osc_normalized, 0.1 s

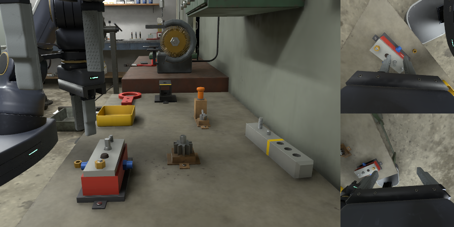R 531 -251 273, 0 0 -100, 0 -100 0, 110. L 412 -44 125, 0 0 -100, -84 54 0, 34. Camera 722 -527 313, -25 93 -28, 97 26 -1

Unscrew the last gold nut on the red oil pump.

[0.000, 0.000, 0.000, 0.000, 0.000, 0.000, -1.00, 0.082, -0.071, -0.012, 0.002, 0.003, -0.254, 0.38]
